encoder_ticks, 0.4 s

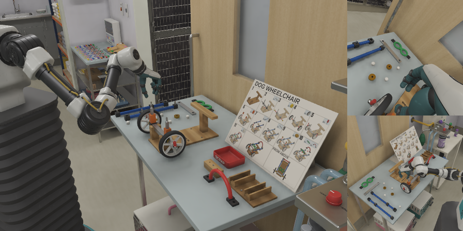R joints 5 46 125 30 -87 35, 440 -379 203, 2 0 -100, 98 -22 1, 34, tips 15 22 124, 23 71 125, 6 72 125, -10 41 66, -21 39 59. Torso joints 436. Base. Camera -646 -1269 734, 74 53 -42, 56 -83 -5
2105,2566,3470,2393,1053,2444,34,15,22,124,23,71,125,6,72,125,-10,41,66,-21,39,59,436,0,0,2048

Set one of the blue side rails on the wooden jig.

2250,2435,3383,2448,1000,2166,34,15,22,124,23,72,125,6,72,125,-10,41,66,-21,39,59,436,0,0,2048
